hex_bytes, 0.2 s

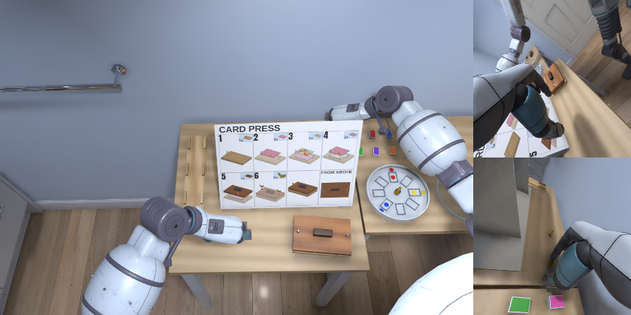R 301 1168 757, -5 100 -2, -93 -4 37, 21, tips 21 29 153, 22 87 155, 9 54 93. L -66 1014 359, 6 94 35, -99 2 10, 48, tips 21 -11 153, 22 -105 155, 9 -54 93. Base. Camera 1991, -4 87 50, 100 4 0

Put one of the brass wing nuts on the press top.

7D17EE7F4800800800D12800800800800800800800800800800800800800800800990800800800800800800800800800800800800
